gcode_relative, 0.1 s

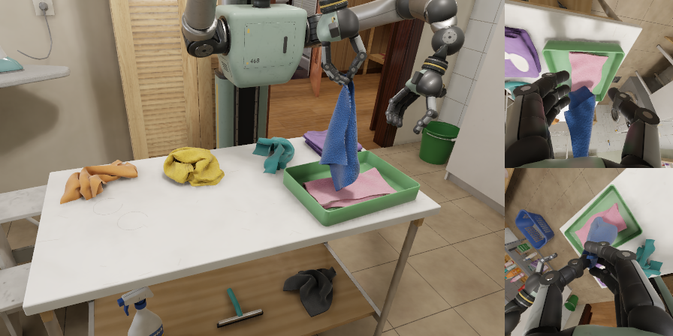R 653 -52 1133, 23 23 -95, -53 -78 -32, 3, tips 0 -6 143, 23 2 144, 0 15 147, -23 6 145. L 660 174 982, 11 -42 -90, 99 4 11, 59, tips 0 39 145, 23 -37 147, 0 -37 146, -23 -37 146. Base. Camera 1327 -592 1374, -78 36 -51, 40 92 3

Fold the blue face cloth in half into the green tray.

T1 G91 G1 X0.0 Y0.0 Z0.0 A0.0 B0.0 C0.0 S0.0
T2 G91 G1 X0.0 Y0.0 Z0.0 A0.0 B0.0 C0.0 S59.6
